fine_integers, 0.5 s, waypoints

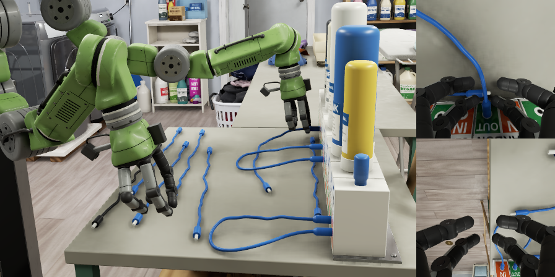R 478 -405 98, 30 0 -95, 0 100 0, 26, tips 18 -21 130, 18 21 130, -18 16 147, -18 -16 147. L 707 277 38, 20 -1 -98, 8 100 0, 26, tips 18 21 131, 18 -21 130, -18 -16 146, -18 16 147. Base. Camera 709 -1188 463, -17 94 -29, 98 17 -4
47805,-40547,9758,-9,28399,16,2643,1842,-2135,13045,1842,2108,13045,-1842,1641,14675,-1842,-1647,14665,70683,27707,3791,1239,29355,-59,2615,1842,2092,13076,1842,-2122,13050,-1842,-1589,14634,-1842,1634,14673,0,0,0

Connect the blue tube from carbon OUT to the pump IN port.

47784,-40545,9769,-9,28403,13,2631,1843,-2082,13060,1842,2143,13107,-1842,1675,14686,-1842,-1639,14670,68246,25588,7965,4140,29055,-339,2613,1842,2119,13101,1842,-2084,13048,-1842,-1624,14645,-1842,1599,14684,26,3,-2
